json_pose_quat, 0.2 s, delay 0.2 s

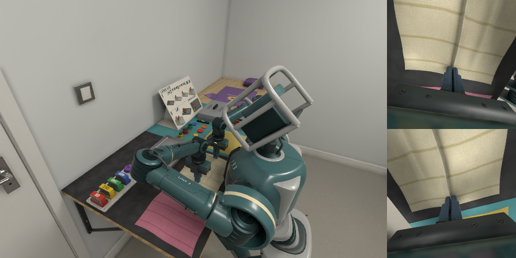R 293 -258 18, 1 0 -100, 100 -6 1, 3. L 305 -46 18, 0 0 -100, -100 7 0, 2. Base. Camera 21 581 716, 38 -77 -51, -89 -46 2
{"right": {"position": [0.293, -0.258, 0.018], "rotation": [0.003, 0.729, 0.684, 0.002], "gripper": 0.003}, "left": {"position": [0.305, -0.046, 0.018], "rotation": [0.001, 0.681, -0.732, 0.000], "gripper": 0.002}, "base": [0.000, 0.000, 0.000]}

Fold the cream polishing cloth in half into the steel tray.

{"right": {"position": [0.292, -0.258, 0.094], "rotation": [0.003, 0.729, 0.685, 0.002], "gripper": 0.005}, "left": {"position": [0.306, -0.046, 0.093], "gripper": 0.001}}
